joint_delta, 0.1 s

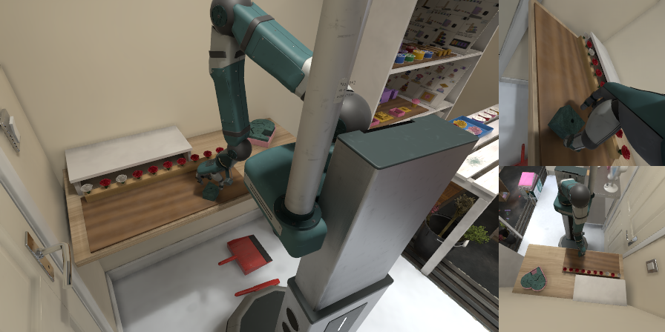R joints -32 55 136 -50 -20, 382 207 66, 15 -14 -98, 67 74 0, 40, tips 15 9 125, 15 84 125, 7 43 74. Torso joints 833. Base. Camera -331 417 734, 70 -36 -61, -41 -91 6

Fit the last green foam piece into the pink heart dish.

R500531481488500501t500500500i500500500m500500500
